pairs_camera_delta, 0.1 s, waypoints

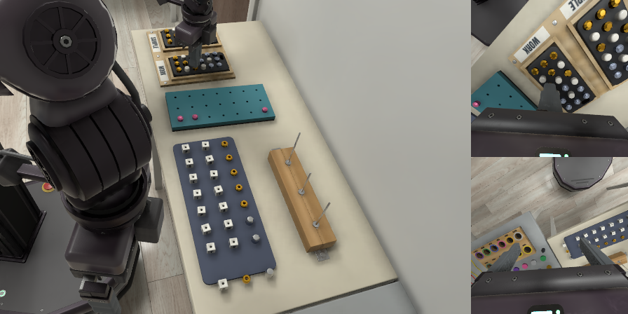R -127 111 442, -12 59 80, 9 -80 60, 110. L -102 -239 967, -12 59 80, 48 -67 57, 0. Base. Camera 693, 12 -59 -80

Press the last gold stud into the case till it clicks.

R: position x=-2 y=+1 z=-1 rotation rx=+0.0 ry=+0.1 rz=+0.0 | L: position x=-3 y=+12 z=+12 rotation rx=-0.2 ry=+0.0 rz=-0.3 grip=+1 | base forward=+0 left=+0 turn_left=+0.0
